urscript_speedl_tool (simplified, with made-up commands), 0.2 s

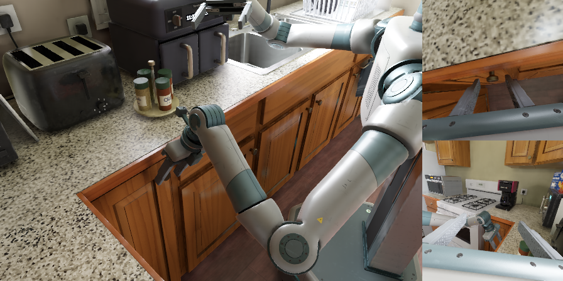R 17 263 910, -26 15 -96, -96 8 27, 128. L -128 629 656, -45 88 17, 68 21 71, 62. Camera 1423, 0 60 80, 100 0 0

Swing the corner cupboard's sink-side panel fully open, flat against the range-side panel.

right: speedl(in_tool([0.000, 0.001, 0.004, 0.00, 0.00, 0.00]), a=5)
right: rq_move(0)
left: speedl(in_tool([0.003, 0.003, 0.032, 0.00, 0.00, 0.00]), a=5)
left: rq_move(132)
